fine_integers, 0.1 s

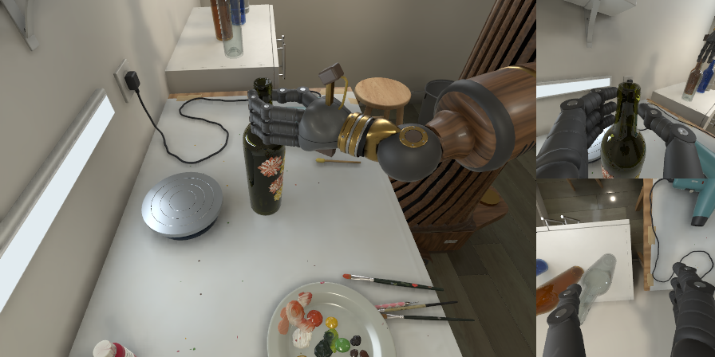R 700 -236 314, 0 0 -100, 0 100 0, 126, tips 0 -75 145, 23 74 147, 0 74 147, -23 74 147. L 629 409 243, 80 -60 -2, -60 -80 1, 28, tips 0 25 144, 23 -19 146, 0 -20 146, -23 -21 146. Camera 625 838 516, 1 -69 -73, -100 2 -3
70022,-23608,31366,-8,-31403,8,12610,0,-7529,14510,2303,7361,14675,0,7361,14675,-2303,7361,14675,62876,40870,24301,18732,-6168,18293,2779,0,2535,14429,2303,-1860,14618,0,-2014,14605,-2303,-2141,14638

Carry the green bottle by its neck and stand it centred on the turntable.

69952,-23661,31399,-8,-31414,-1,12610,0,-7528,14510,2303,7360,14675,0,7360,14675,-2303,7360,14675,63639,40884,27262,18666,-5934,18523,1292,0,282,13568,2303,-731,14260,0,-870,14237,-2303,-1008,14313
